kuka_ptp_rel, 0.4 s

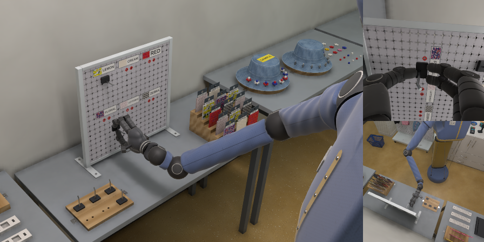R joints 29 44 -59 75 52 -30 51, 965 -581 975, 89 -45 -1, 1 0 100, 20, tips 0 -26 160, 15 17 161, -15 17 161. Torso joints 914. Base. Camera 221 834 2076, 26 -79 -56, -94 -34 5

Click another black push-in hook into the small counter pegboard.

PTP_REL {A1 1.47, A2 -1.10, A3 0.67, A4 -3.65, A5 -2.48, A6 1.60, A7 1.80}
GRIP(5.2)
